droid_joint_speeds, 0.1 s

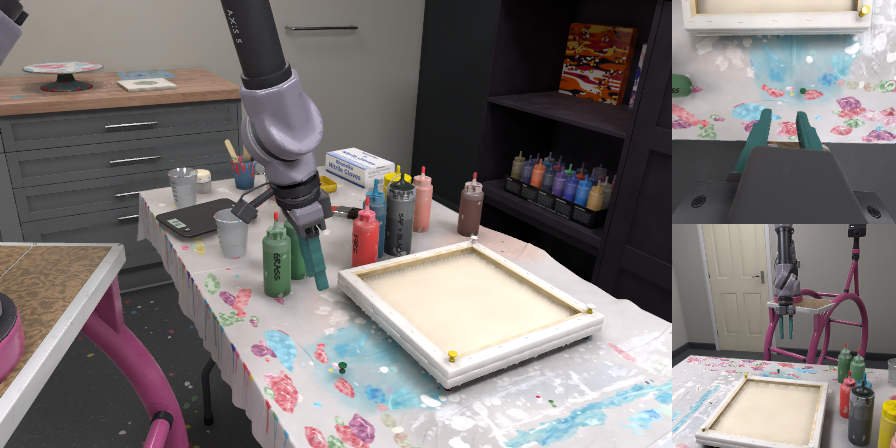R joints -39 34 0 129 -12 4 28, 606 208 178, 20 14 -97, 36 -93 -6, 30. Camera 595 -552 597, 5 91 -40, 100 -4 3

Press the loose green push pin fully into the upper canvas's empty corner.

[0.12, 0.57, -0.19, -0.05, -0.04, -0.98, -0.12, 0.63]
